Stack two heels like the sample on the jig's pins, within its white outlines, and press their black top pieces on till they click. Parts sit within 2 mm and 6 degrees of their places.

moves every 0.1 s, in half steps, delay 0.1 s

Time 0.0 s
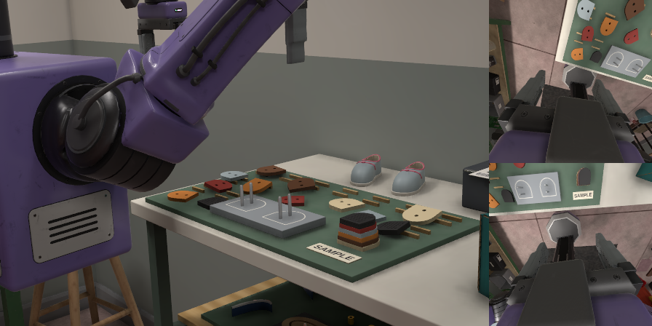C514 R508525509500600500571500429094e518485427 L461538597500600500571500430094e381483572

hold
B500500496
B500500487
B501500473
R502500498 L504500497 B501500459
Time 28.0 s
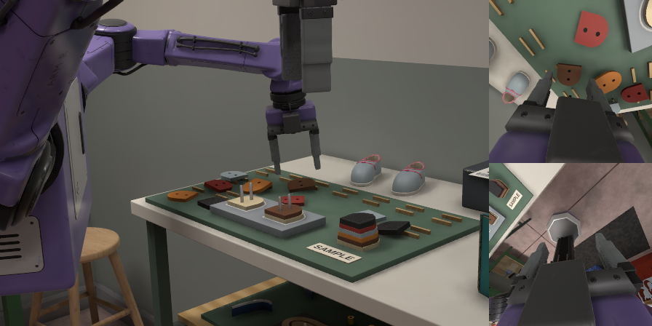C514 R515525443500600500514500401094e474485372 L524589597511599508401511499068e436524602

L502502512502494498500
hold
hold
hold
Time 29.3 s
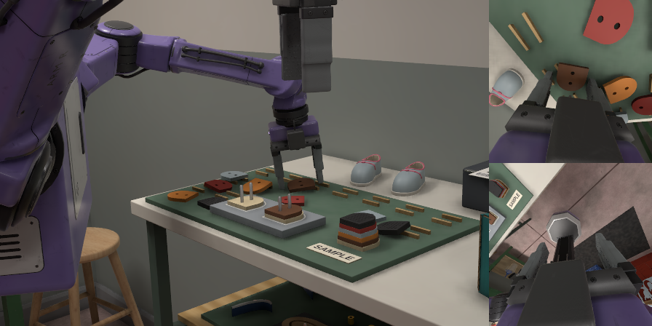C514 R515525443500600500514500401094e474485372 L525597599511599509401512497068e438525602

hold
hold
hold
hold
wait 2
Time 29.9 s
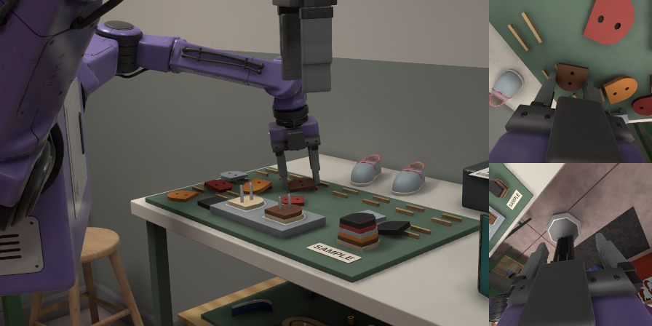C514 R515525443500600500514500401094e474485372 L526597599511599509401512497053e438525602

L500494498
L497468496500502500500
L495440493500506502500
L484420479501518504500
L470420459499530506500
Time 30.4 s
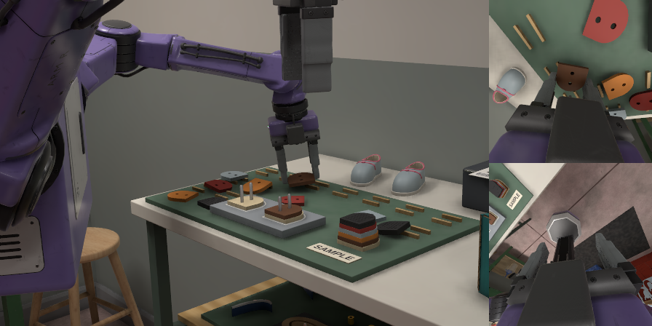C514 R516525443500600500514500401094e474485372 L525591598511599509401511499053e436523602

L452446430500550510500
L435474409499566515500
L421496389497582517500
L414502383495588517500
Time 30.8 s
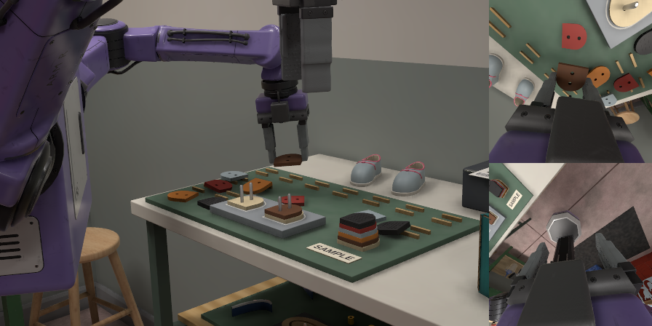C514 R515525443500600500514500401094e474485372 L516582585508600506405505530053e430524603

L419502390494582513500
L433502407494570511500
L452502434495550507500
L469504457497532507500
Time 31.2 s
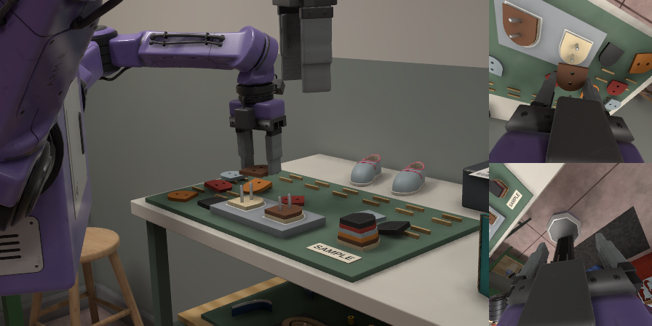C514 R515525443500600500514500401094e474485372 L503582567502600501430500571053e427527604

L484502479498516502500
L492502491498508502500
hold
hold
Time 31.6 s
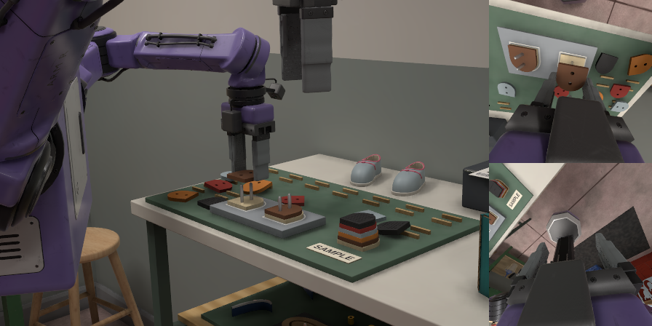C514 R516525443500600500514500401094e474485372 L500582563500600500438500578053e426527604

hold
L502504500502498498500
L502510498501496496500
L502514498
L500516500
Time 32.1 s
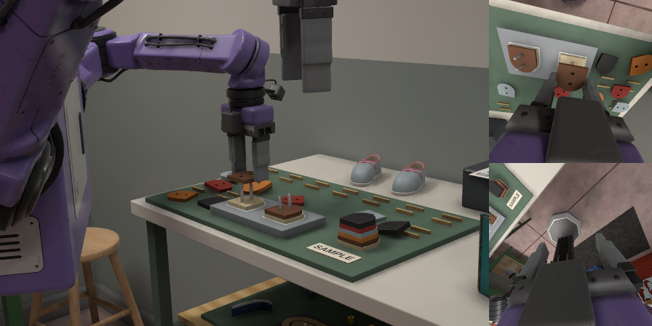C514 R516525443500600500514500401094e474485372 L500583563501600501437500578053e426527604

L500518500
L500522500e498514502
L500530500
L500536500
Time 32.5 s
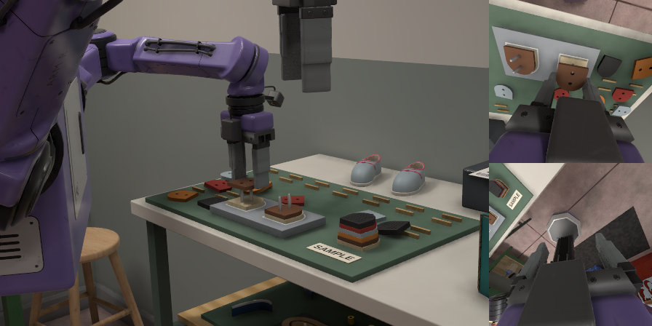C514 R515525443500600500514500401094e474486372 L500587563502600501437501577053e426529604

L500530500
L500520500
L500512500
L500508500500500500512
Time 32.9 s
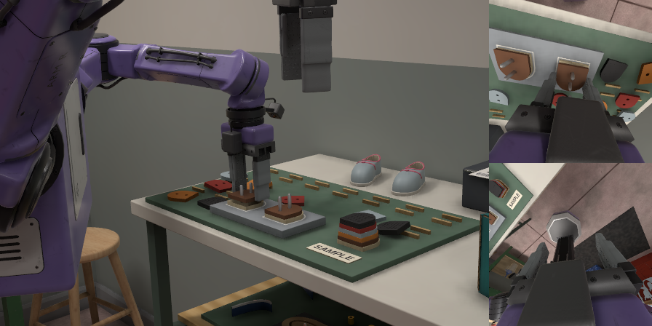C514 R515525443500600500514500401094e474486372 L500592563502600501437501577053e426530604

hold
L500502500
hold
hold
hold
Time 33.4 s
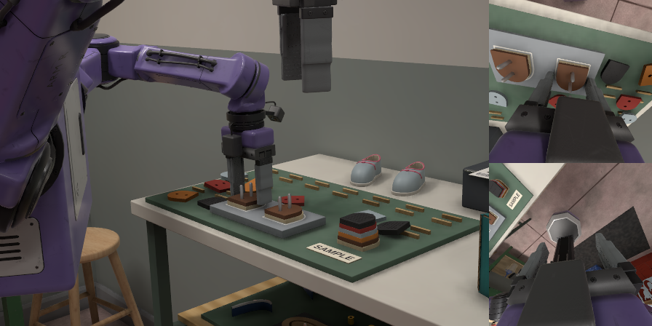C514 R515525443500600500514500401094e474486372 L500593563502600501437501577065e426530604

L500472500
L500446500
L500432502
L500444508502500500500
L501466528504500497500
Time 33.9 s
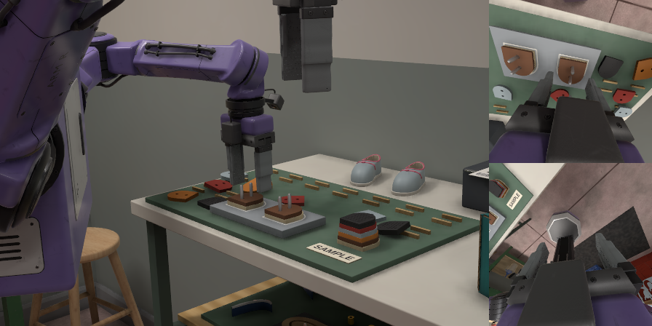C514 R515525443500600500514500401094e474486372 L500584563502600501437501577065e426529604

L503486555507498493500
L504502591512498487500
L502512616515496483500
L504526622517496480500
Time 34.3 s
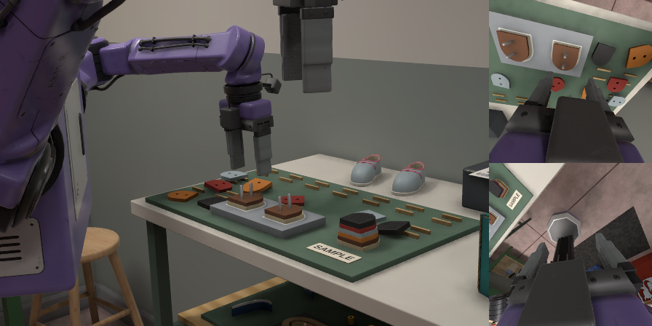C514 R516525443500600500514500401094e474486372 L500582574507600505436501577065e418536605

L504536611515496483500
L502538583512498487500
L503530556509500492500
L501518528
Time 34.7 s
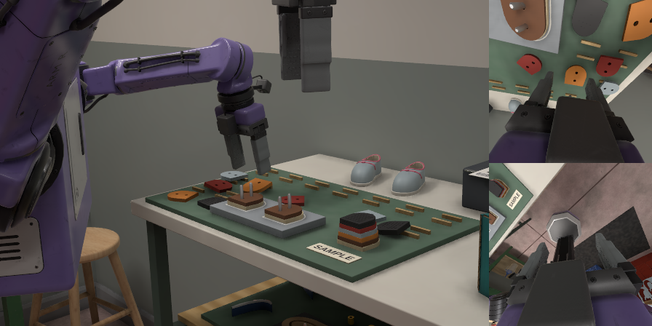C514 R515525443500600500514500401094e474486372 L501587591516598513435501576065e411543604

hold
hold
hold
L502512502
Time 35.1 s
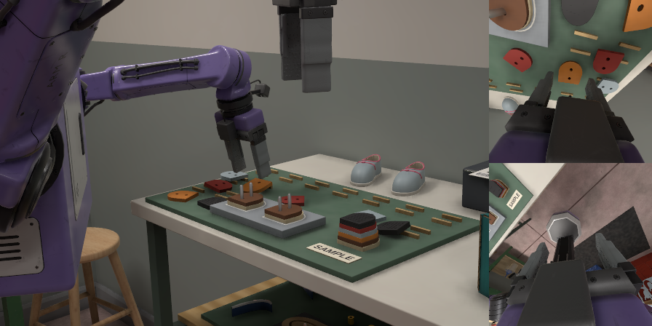C514 R515525443500600500514500401094e474486372 L501589595518597515435501576065e409545603

L504524501500498498500
L507534503
L507536505
L505530505
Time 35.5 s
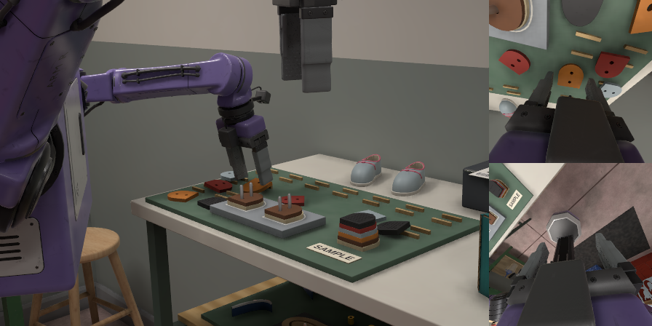C514 R515525443500600500514500401094e474486372 L502594595518597515434501575065e410545603

L505520503
L502510502
L500504500502500500475
hold
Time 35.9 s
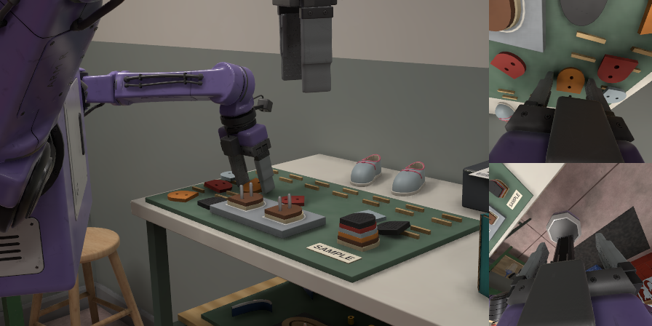C514 R515525443500600500514500401094e474486372 L503597596519597515434501575056e410545603

hold
hold
L500494500498498500500
L499468496498492500500
L500440492496482499500
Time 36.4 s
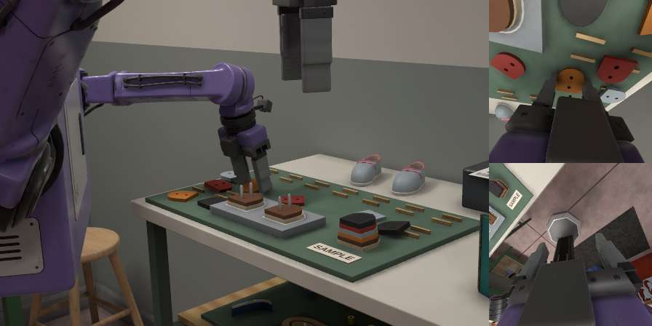C514 R515525443500600500514500401094e474486372 L502597596518597515434501575050e410545603

L499418484491464498500
L497418476487444494500
L496442468482420493500
L495474462480404494500
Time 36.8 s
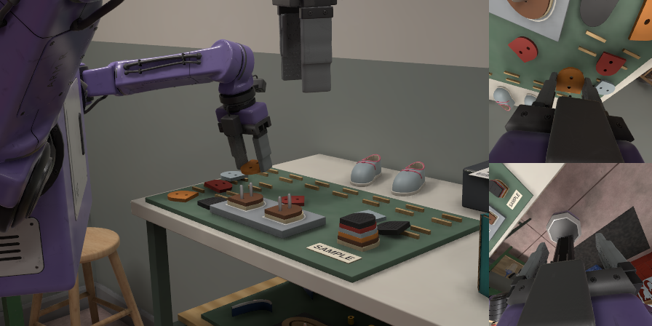C514 R515525443500600500514500401094e474486372 L502585594517597514421506561050e411543604

L494494458478392494500
L495502456478388494500
L495500454478386494500
L493500456479386496500
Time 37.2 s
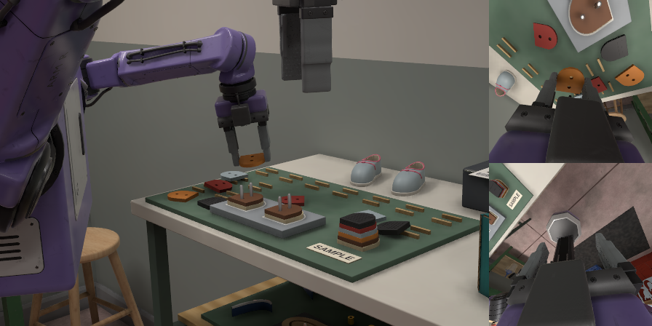C514 R516525443500600500514500401094e474486372 L501582585513599511401514492050e415538605

L493500454481386496500
L493500456483386497500
L495500456484386499500
L493500456484386499500
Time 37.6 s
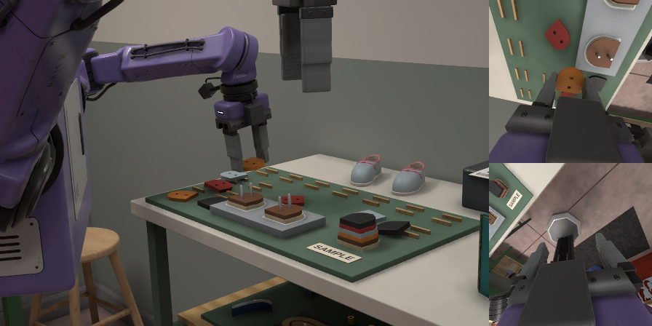C514 R515525443500600500514500401094e474485372 L500581578509599508425512435050e417536605

L493502456486386501500
L493502454488386500500
L495502454488386502500
L495502456491390504500
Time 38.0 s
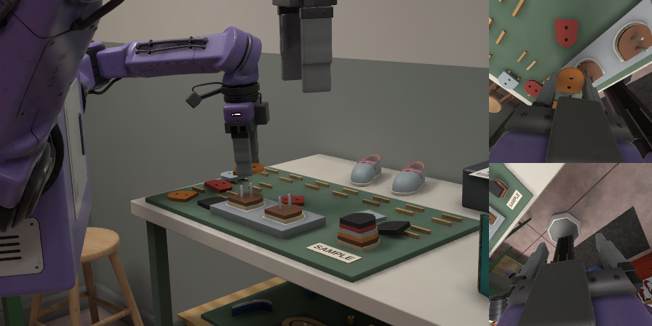C514 R515525443500600500514500401094e474485372 L499582569505600504496504400050e422532605

L495502462493402504500
L496502470495418503500
L496502478496440503500
L497500486496460503500
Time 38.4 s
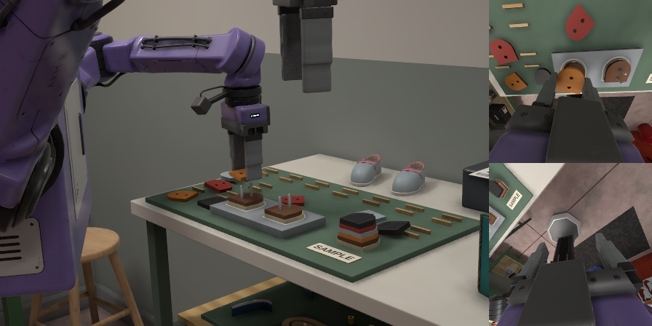C514 R516525443500600500514500401094e474486372 L498582563501600501552501414050e425528604

L498500492
hold
hold
L500500500500500500500
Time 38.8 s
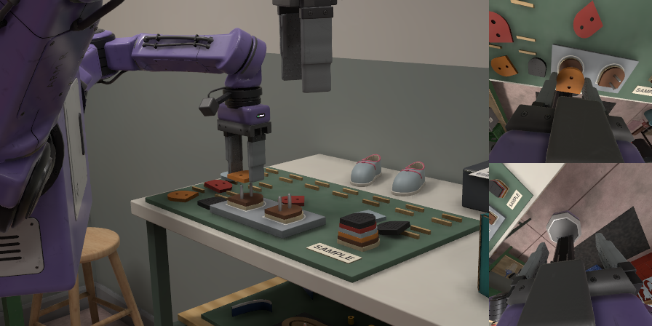C514 R515525443500600500514500401094e474486372 L498582561500600500562500422050e426528604

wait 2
L500504500500498500500
L498510500
L498516500500498502500
L500516500
L500518498
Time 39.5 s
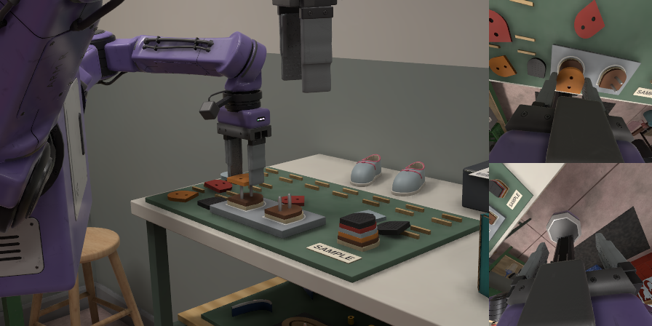C514 R515525443500600500514500401094e474486372 L498585561499600500563501422050e426528604

L500522498
L500528500
L500530500
L500524500
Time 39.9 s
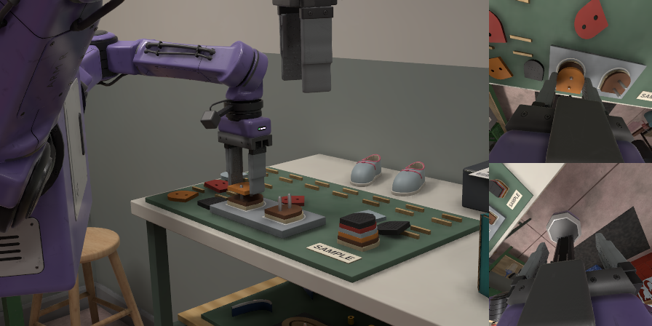C514 R515525443500600500514500401094e474486372 L498589561499600500563501422050e426529604

L500514500500500500512
L500506500
hold
hold
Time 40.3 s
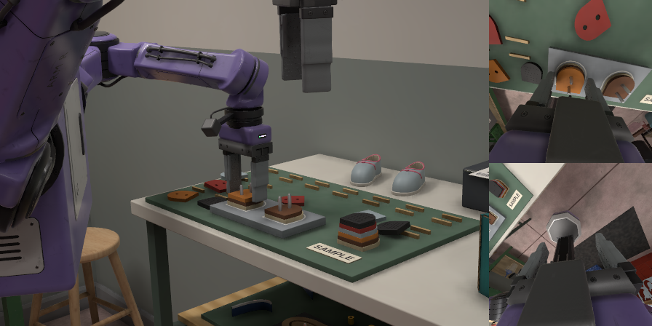C514 R515525443500600500514500401094e474486372 L498591561499600500563501422062e427529604

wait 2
L500488500
L500474500
L500456500
L498450500500498500500
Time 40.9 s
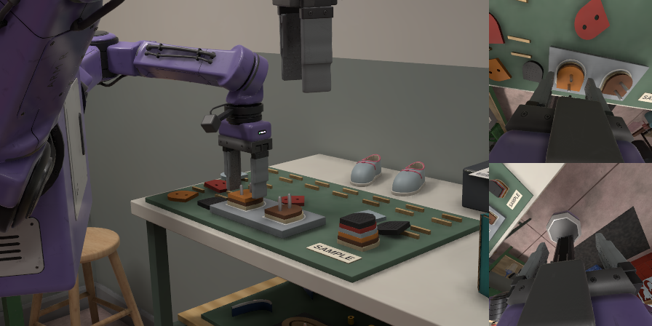C514 R515525443500600500514500401094e474486372 L498587561499600500563501422062e426528604

L489460508500496500500
L476478521500490500503
L450492545500482500500
L425500566500474500500
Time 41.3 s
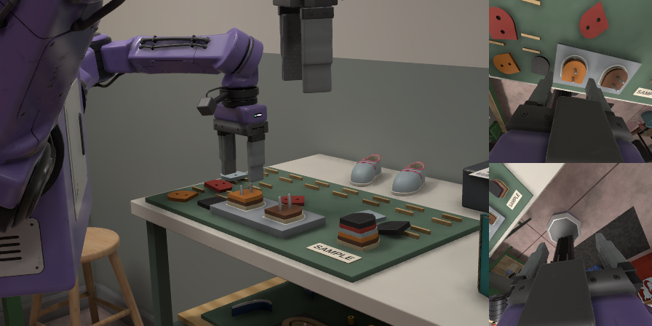C514 R516525443500600500514500401094e474486372 L494582565499600500567500426065e420533605

L403506586500466500500e377628477
L391514597502462500500e369622457
L389526597502462502500
L401536587502466502500
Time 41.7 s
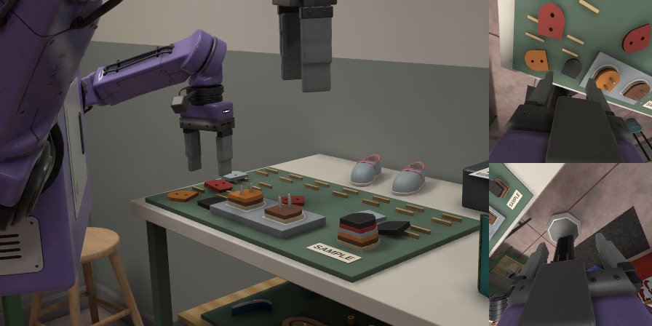C514 R515525443500600500514500401094e474486372 L476584581501600499582499442065e398555598

L425536566502474502500
L449530543502482502500e446520462
L474518523502490502500
hold
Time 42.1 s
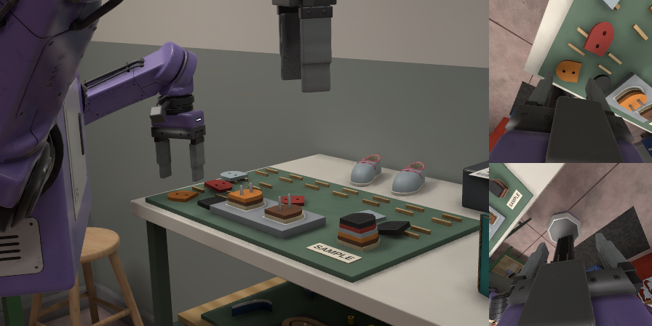C514 R515525443500600500514500401094e474486372 L466589590501600500588499453065e387562591

hold
hold
L500514500
L500526498
L500538498498500502500
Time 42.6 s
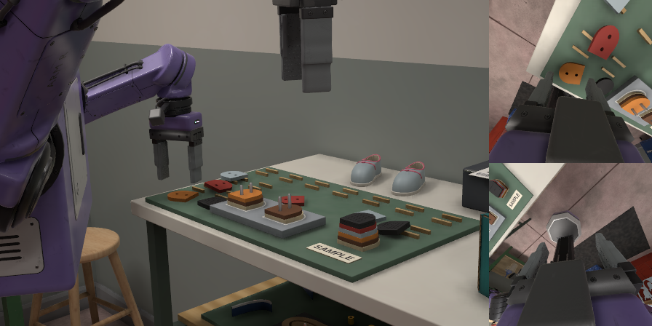C514 R515525443500600500514500401094e474485372 L465591590500600500589500454065e385563589

L500540498
L500534500
L500524500
L500512500
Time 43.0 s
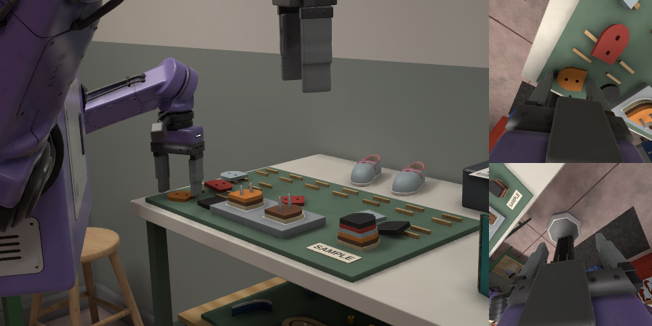C514 R515525443500600500514500401094e474485372 L465598590499600500589501454065e385566588

L500506500500500498476
hold
hold
hold
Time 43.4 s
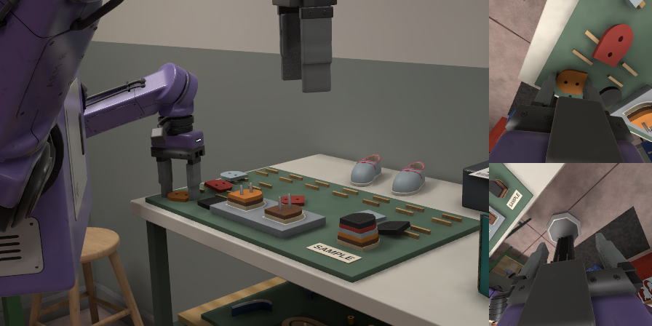C514 R515525443500600500514500401094e474485372 L465599590500600500589500454052e384566587

L500494498
L502470498500502500500e507484513
L507440493502508500500e513464526
L522416479502526500500e535444544
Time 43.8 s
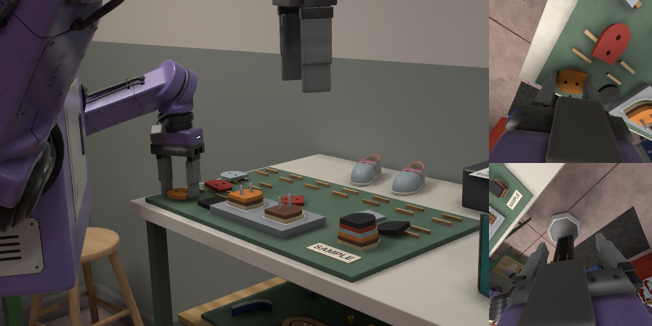C514 R515525443500600500514500401094e474486372 L465594590500600500588500452052e385564589

L539412462500546502500e554438555
L563438439498572502500
L580470421498592500500
L594494408498606498500
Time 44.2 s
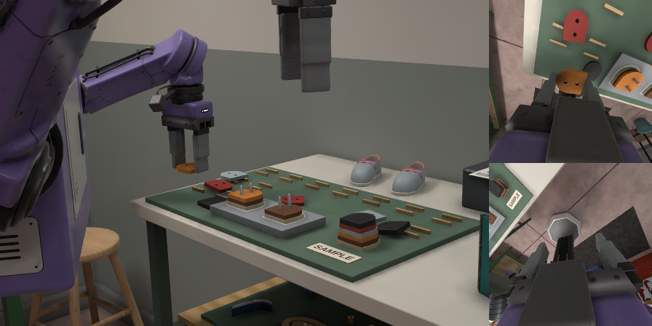C514 R515525443500600500514500401094e474485372 L475582580499600500563501422052e398553599

L599500403500612498500
L599500403500614498500
L599500403500614498500
L601500403497614496500e633362484
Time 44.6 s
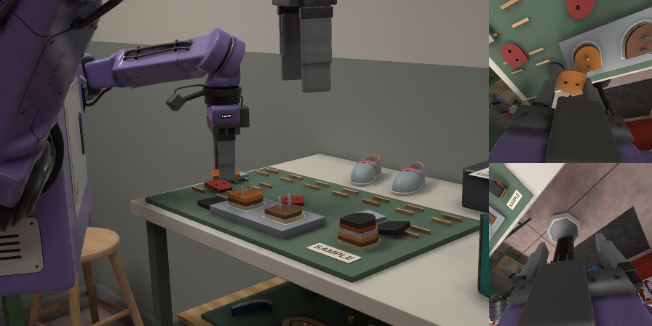C514 R515525443500600500514500401094e474485372 L492582563498600501498501400052e421532605

L601500403497614496500e638390465
L594500408495606497500
L582500419498594498500
L562500441497570496500
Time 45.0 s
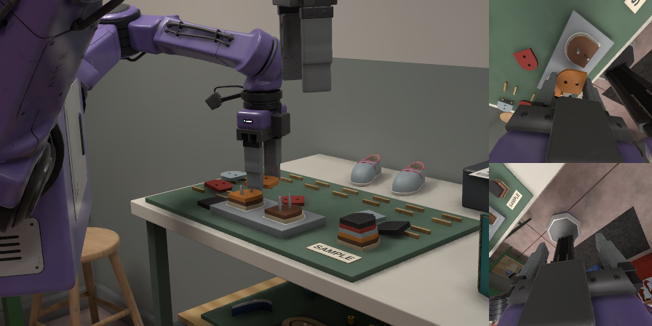C514 R516525443500600500514500401094e474485372 L509582547499600501437500422052e444515598

L541500461497548496500
L521500482497524496500
hold
hold
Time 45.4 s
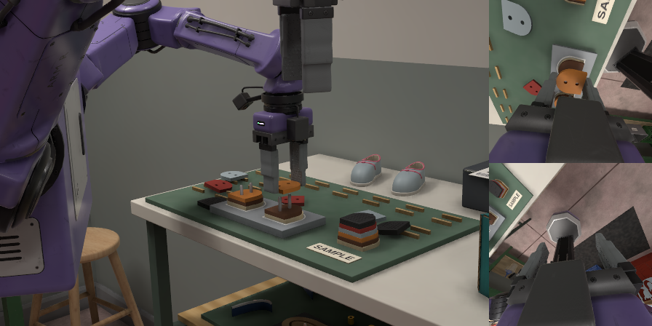C514 R516525443500600500514500401094e474485372 L514582541500600500422500437052e451513594

L500500500500500500500
hold
hold
L500506500
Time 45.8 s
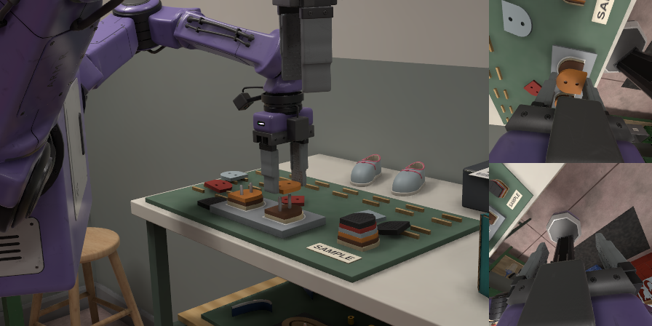C514 R516525443500600500514500401094e474485372 L515582541500600500422500438052e451513594

L500512500502500502500
L500516500
L500516500
L500518500
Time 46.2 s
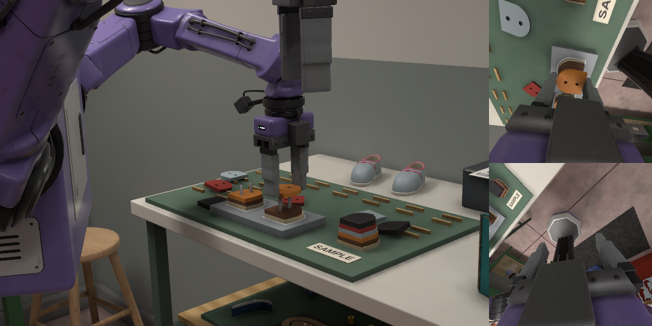C514 R516525443500600500514500401094e474485372 L515585541499600501422500438052e452513594

L500522500
L500528500
L500530500e507518503
L500524500
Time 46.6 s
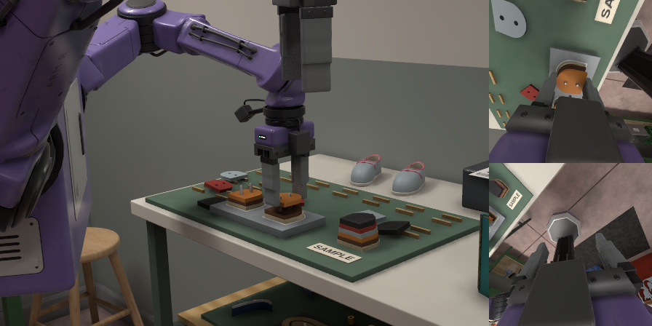C514 R515525443500600500514500401094e474485372 L515589541499600501422500438052e453515594

L500514500500500500511
L500506500
hold
hold
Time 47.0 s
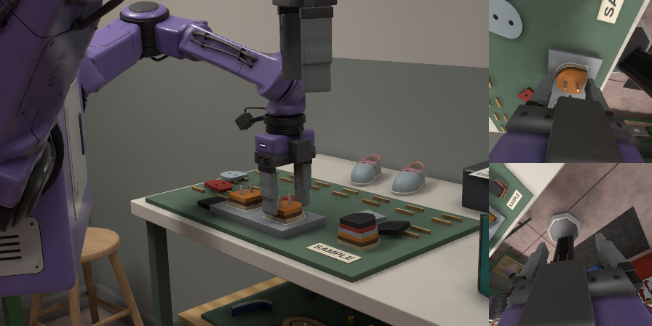C514 R515525443500600500514500401094e474485372 L515591541499600501422500438063e453516594

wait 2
L500478500
L500458500
L498446502
L497454507
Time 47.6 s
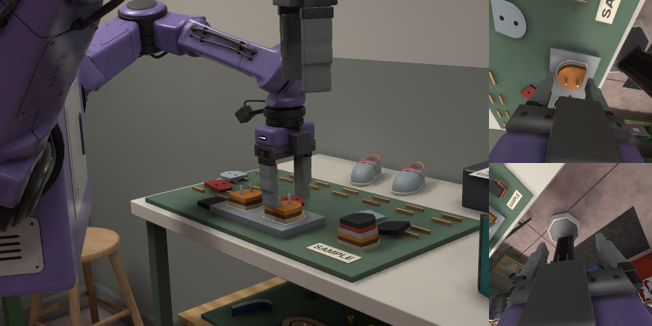C514 R516525443500600500514500401094e474485372 L515587541499600501422500438063e453515594

L492472522
L488488541
L479500569
L471500591498502500500
